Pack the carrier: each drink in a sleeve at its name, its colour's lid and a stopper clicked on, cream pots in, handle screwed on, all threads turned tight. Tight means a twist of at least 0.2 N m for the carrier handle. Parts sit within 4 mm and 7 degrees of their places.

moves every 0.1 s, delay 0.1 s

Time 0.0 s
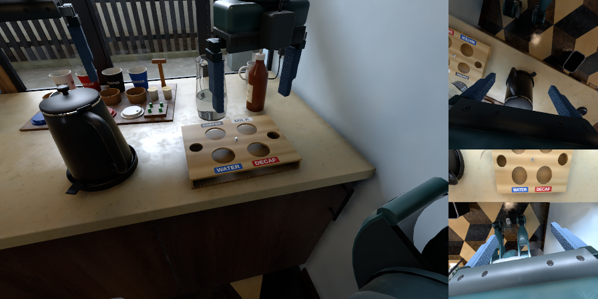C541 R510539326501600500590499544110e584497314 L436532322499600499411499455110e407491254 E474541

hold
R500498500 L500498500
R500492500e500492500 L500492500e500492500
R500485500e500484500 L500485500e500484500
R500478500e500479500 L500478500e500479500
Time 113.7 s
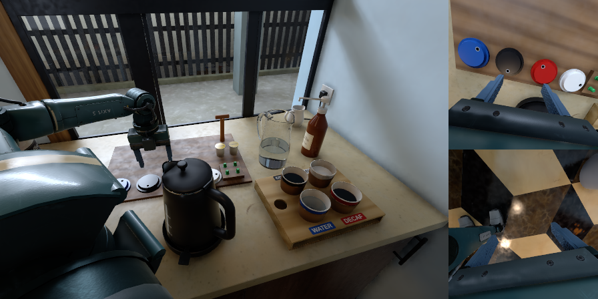C537 R574735179500600500572500431110e578606166 L439616381500600501597500522079e400543319 E544537

L483527501
L492519501500500500500
L498510500
hold
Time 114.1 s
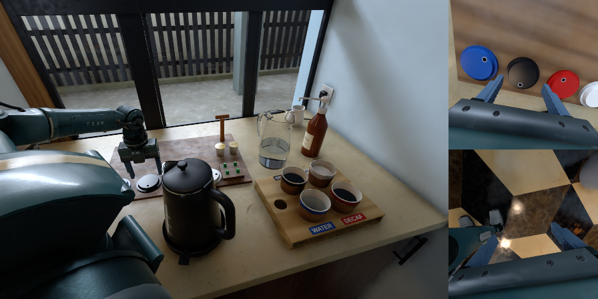C537 R574735179500600500572500431110e578606166 L432626382500600500597500523079e401543319 E544537

hold
hold
hold
L499505501
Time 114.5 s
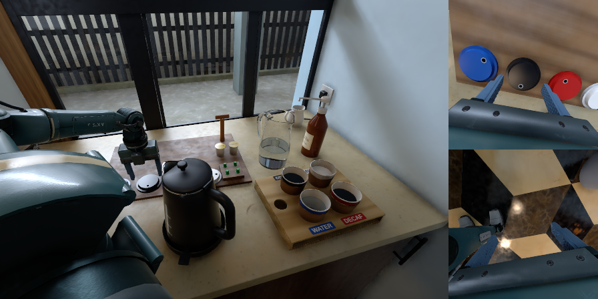C537 R574735179500600500572500431110e578606166 L432627381500600500597500523079e401543319 E544537

L499510501
L499514501
L500515501501501500497
L500513501501501500497
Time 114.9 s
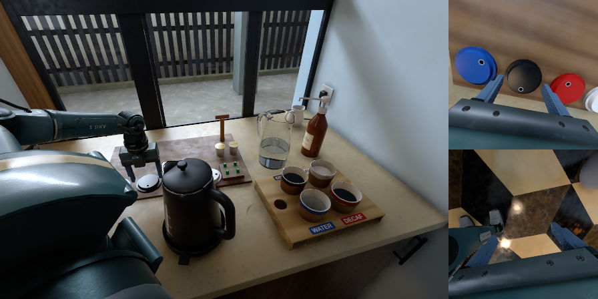C537 R574735179500600500572500431110e578606166 L432631382500600500597500522079e403543321 E544537

L500510500500500500500
L500505500500499499497
hold
L500501500500500500497
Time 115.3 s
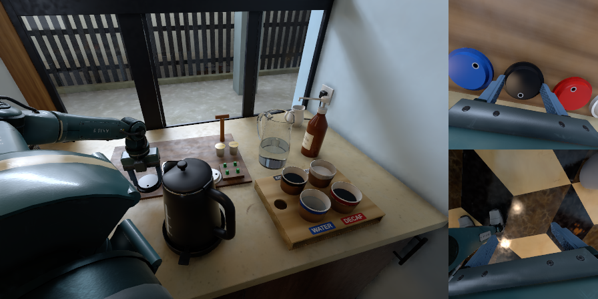C537 R574735179500600500572500431110e578606166 L432634382500600500597500522073e403543322 E544537

hold
L500501500500500500497
L500501500500500500497
L500500500500500500497
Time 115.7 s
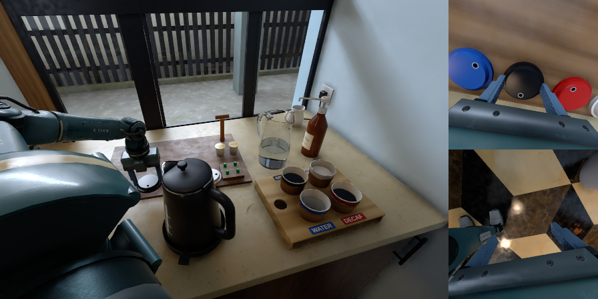C537 R574735179500600500572500431110e578606166 L432634382500600500597500522072e403543322 E544537

L500494500500500500497
L503486500500500500497
L513477501500500500497
L525472502500500500497
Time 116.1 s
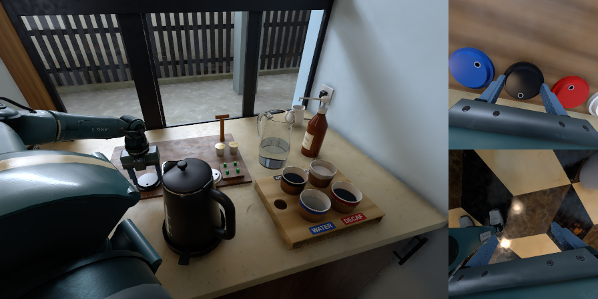C537 R574735179500600500572500431110e578606166 L433631382500600500597500522072e402543321 E544537

L538472503500500500497
L547475504499499500497
L552477504499499500497
L553480503500499500497
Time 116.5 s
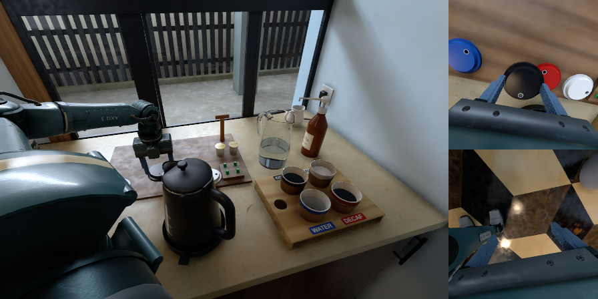C537 R574735179500600500572500431110e578606166 L450619384500600500597500523072e408542327 E544537

L554482501500499500497e525494522
Re499499504 L554483500500499500497e529491522
L554484499500499500497e531491521
L554484498500499499497e533491520
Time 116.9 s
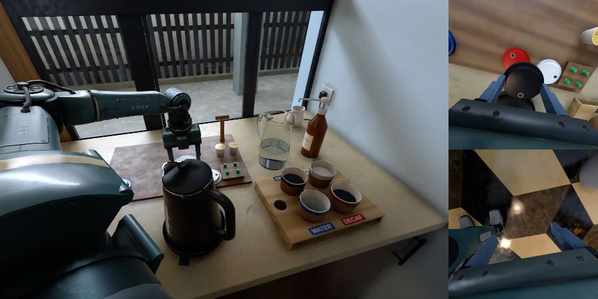C537 R574736179500600500572500431110e578606167 L473612384500600500597500525072e420540336 E544537

L554485496499499499497e534493519
L554486495500499500497e536492517
L554489492500500500497
L555488491500500500497
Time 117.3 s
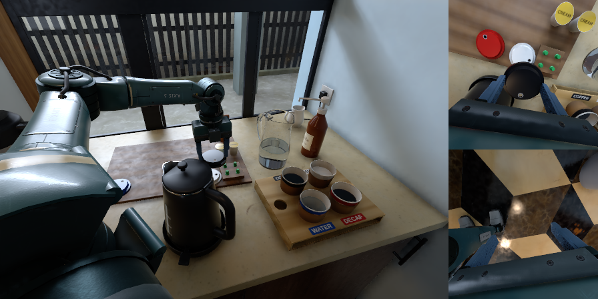C537 R574736179500600500572500431110e578606166 L499605382500600500597500526072e435536344 E544537

L554489489500499500497
L554489488500499499497
L554491487500499499497
L554492486500499500497
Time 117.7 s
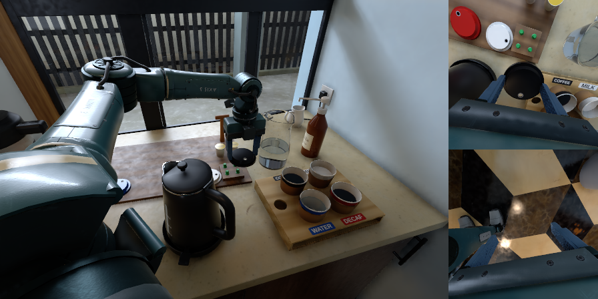C537 R574736179500600500572500431110e578606166 L519601378500600500596500527072e453534348 E544537

L554494484500499500497e547494501
L552496483500499500497
L547501485500499500497
L539507487500499499497
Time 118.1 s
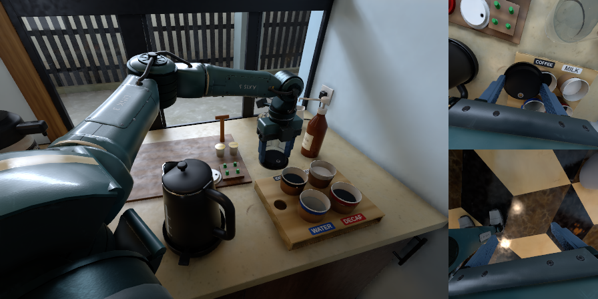C537 R574736179500600500572500431110e578606167 L541599371500600500596500528072e473533348 E544537

L525511493500500499497
L511512497500500500497
L503508499500500500497
hold
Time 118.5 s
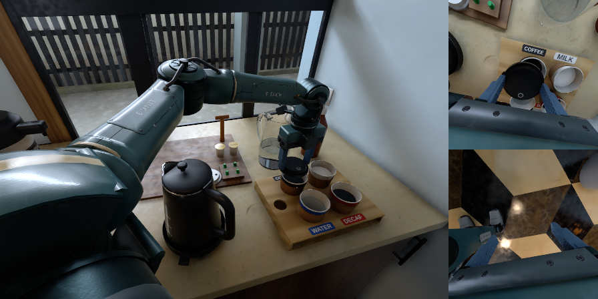C537 R574736179500600500572500431110e578606167 L551604368500600500596500529072e480535347 E544537

L500501500
hold
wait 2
L503502503
L507505506
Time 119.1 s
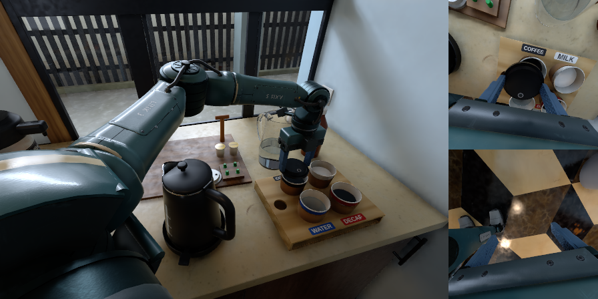C537 R574736179500600500572500431110e578606167 L551604369500600500596500529072e480536347 E544537

L508509507500500500497
L507512506501500500497
L504514504501500500497
L502516502501500500497
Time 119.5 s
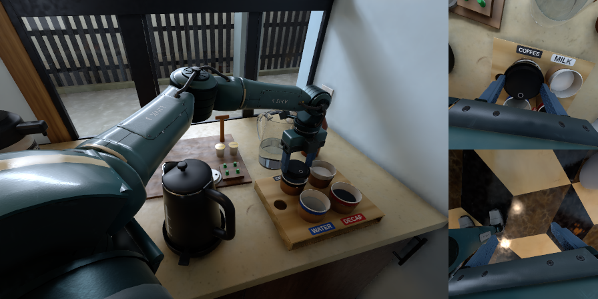C537 R574736179500600500572500431110e578606167 L554610371500600500596500529072e485539345 E544537

L501516501500500500497
L500516500500500500497
L500513500500500500497
L500514500500500500497
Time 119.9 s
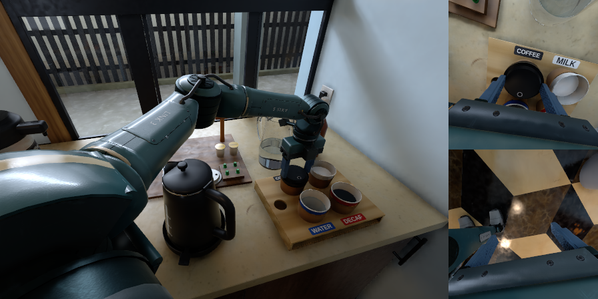C536 R574736179500600500572500431110e578606167 L554614372500600501596500529071e486541346 E544537

L500516500
L500517500
hold
L499517500
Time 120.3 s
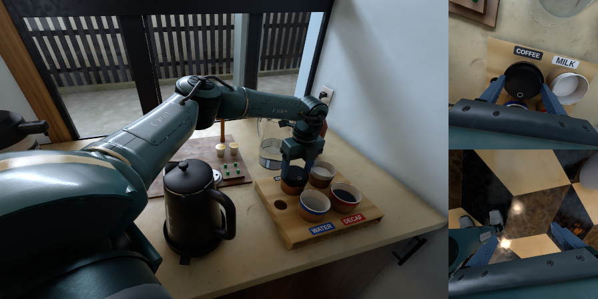C536 R574736180500600500572500431110e578606168 L555614372501600501596498529072e486542346 E544537

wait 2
L499518500
L499519500
L499518500
hold
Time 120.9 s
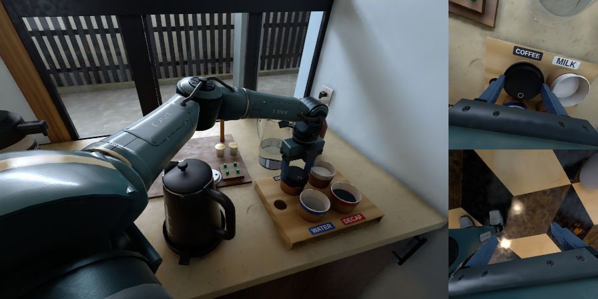C536 R574736180500600500572500431110e578606167 L555615372500600501596499529073e487542346 E544537

L499517499
hold
L498517499
hold
L498516499
L498512499
L498507499499500500510
L498504499
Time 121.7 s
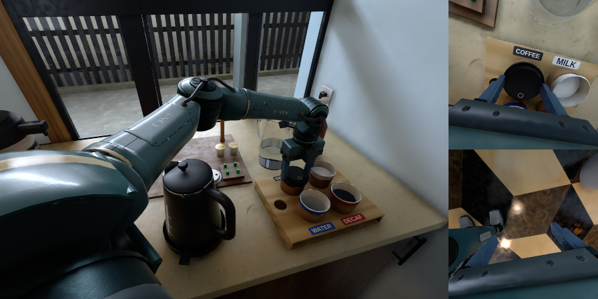C536 R574736179500600500572500431110e578606167 L555615372500600501596500529073e486542345 E544537

L499502499
hold
hold
hold
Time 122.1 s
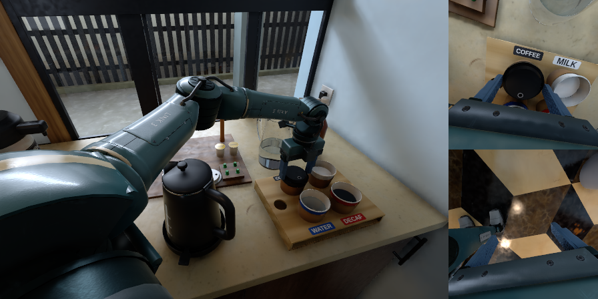C537 R574736179500600500572500431110e578606167 L554615371500600500596500529082e486542345 E544537

hold
L499494499
L497486500500501500496
L490478502500503500500
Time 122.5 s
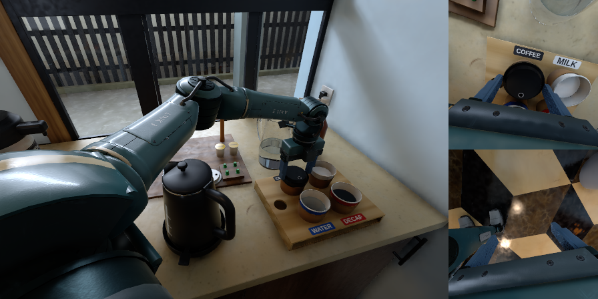C537 R574736179500600500572500431110e578606166 L554613371500600500596500529080e485541345 E544537

L479476503500507500500
L465479506499518499500
L453484508498531499500
L447490509498539499500
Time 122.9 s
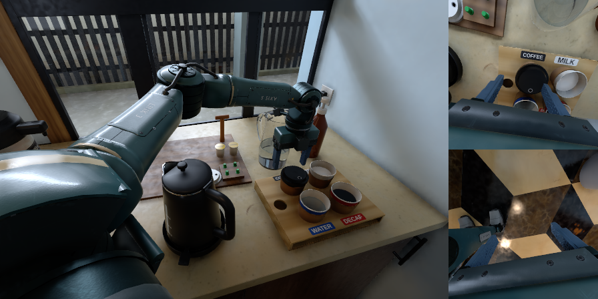C537 R574736179500600500572500431110e578606167 L543605373501600500599499510078e470536348 E544537

L447493509499543498500e448497501
L447496508499545497500e451497498
L447496508499545497500
L446497509499545497500
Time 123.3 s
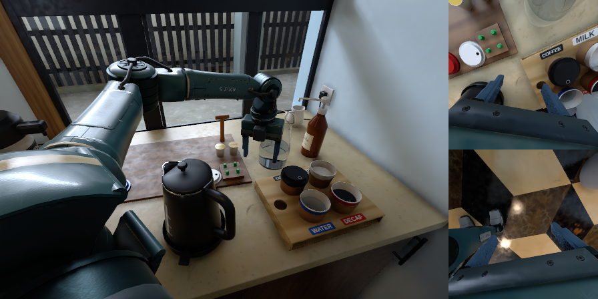C537 R574736179500600500572500431110e578606166 L520601377503600496586495449078e448535347 E544537

L446497509500545497500
L446498509500546496500
L447499509500546495500
L446503508500545495500
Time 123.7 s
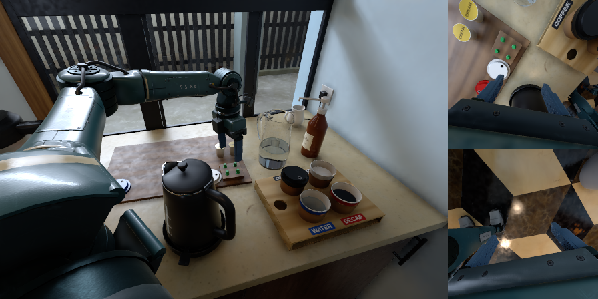C537 R574736179500600500572500431110e578606166 L498600380505600493537491407078e430538342 E544537

L447506508501545495500
L448512508501546495500
L450518508501545495500
L455527508502545494500
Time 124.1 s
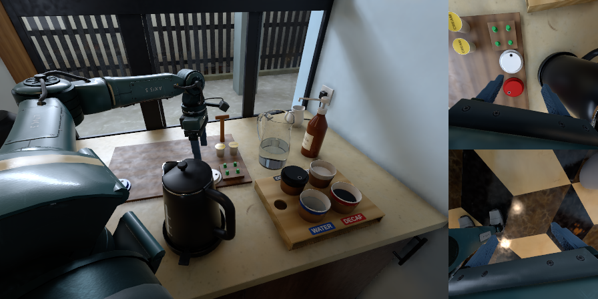C537 R574736179500600500572500431110e578606166 L473605384507599488464492407078e418540335 E544537

L462535507502544493500
L473540505502536494500
L483541503502526496500
L492532502501516498500
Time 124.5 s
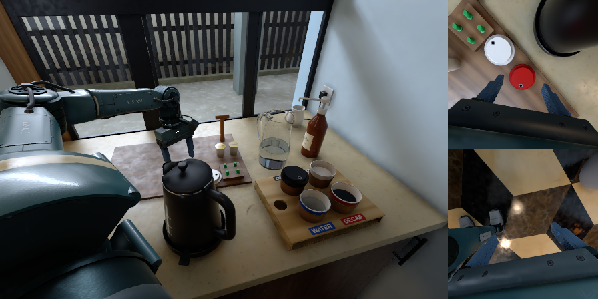C537 R574736179500600500572500431110e578606166 L460621386510599486422499437078e416543334 E544537

L497521501501508499500
L500510500
hold
L500500500500500500500
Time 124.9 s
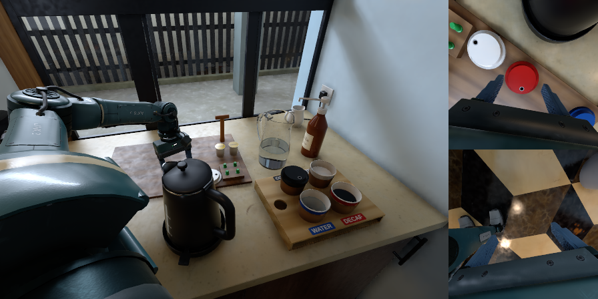C537 R574736179500600500572500431110e578606166 L459626386510599486418500443078e417544335 E544537

hold
hold
L500505500
L501511499
L501515499e505501504
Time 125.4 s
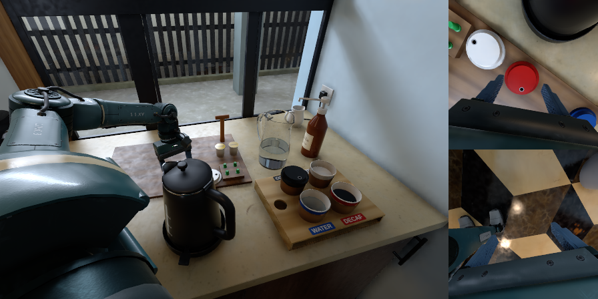C537 R574736179500600500572500431110e578606166 L459629386510599486418500443078e418544335 E544537

L500516500500499500497e507499506
L500514501500499500497e507501504
L500510500500500500497
L500506499
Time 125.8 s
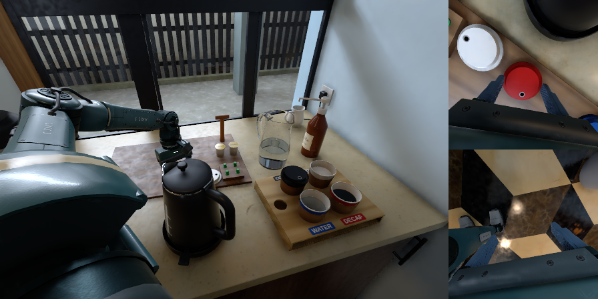C537 R574736179500600500572500431110e578606167 L460635386510598486418500443072e420545337 E544537

L499503500500500500497
L499501500
L499501500500500500497
hold
L500501500500500500497
L500500500500500500497
L500494500500500500497
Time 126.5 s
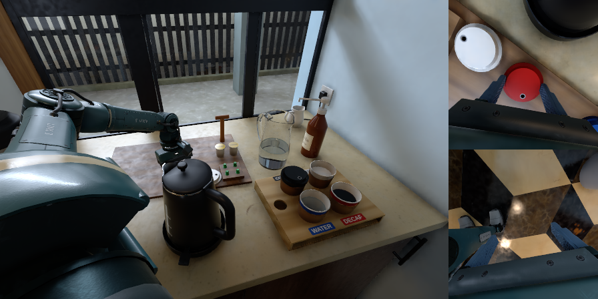C537 R574736179500600500572500431110e578606167 L459635386510598486418500443071e420545337 E544537

L503486500500498500497
L514478500500493500497
L526474500499486500497
L539473500500479500497
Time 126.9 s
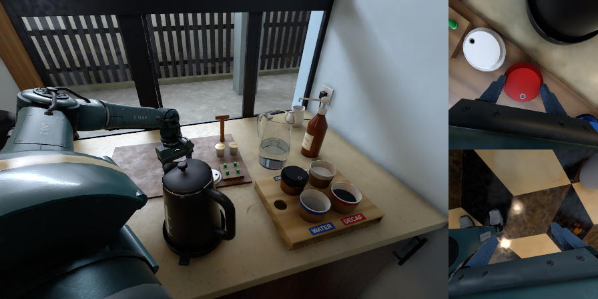C537 R574736179500600500572500431110e578606167 L463628386511598487422500437071e420544336 E544537

L547476498500474500497
L552479496500472500497
L553482496499471500497
L553483494499470500497
